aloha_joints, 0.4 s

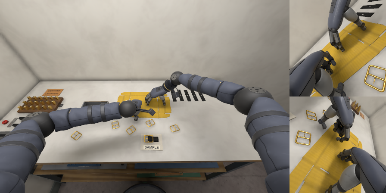R joints 79 25 -99 63 120 -53 -64, 601 -73 17, 1 -2 -100, 4 100 -2, 93, tips 15 -8 124, 21 101 125, 5 100 125, -12 102 122, -28 100 105. L joints 61 29 -85 107 24 -74 73, 529 37 16, 7 -1 -100, -98 18 -7, 34, tips 15 -13 109, 15 -80 110, 7 -43 75, -10 -40 66, -22 -39 60. Torso joints 722. Base. Head 0 46. Camera 127 -1 575, 70 0 -72, 0 -100 0
[1.068, 0.515, -1.487, 1.871, 0.426, -1.289, 1.277, 0.35, 0.015, -0.013, 0.109, 0.015, -0.080, 0.110, 0.007, -0.043, 0.075, -0.010, -0.040, 0.066, -0.022, -0.039, 0.060, 1.381, 0.437, -1.723, 1.108, 2.087, -0.922, -1.113, 0.97, 0.015, -0.008, 0.124, 0.021, 0.101, 0.125, 0.005, 0.100, 0.125, -0.012, 0.102, 0.122, -0.028, 0.100, 0.105, 0.722, 0.000, 0.000, 0.000, 0.001, 0.804]

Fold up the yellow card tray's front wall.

[1.069, 0.515, -1.486, 1.860, 0.433, -1.279, 1.270, 0.35, 0.015, -0.013, 0.109, 0.015, -0.080, 0.110, 0.007, -0.043, 0.075, -0.010, -0.040, 0.067, -0.021, -0.039, 0.060, 1.362, 0.414, -1.733, 1.070, 2.077, -0.927, -1.122, 1.00, 0.015, -0.008, 0.124, 0.021, 0.101, 0.125, 0.002, 0.106, 0.127, -0.012, 0.103, 0.122, -0.028, 0.101, 0.104, 0.722, 0.000, 0.000, 0.000, 0.001, 0.804]
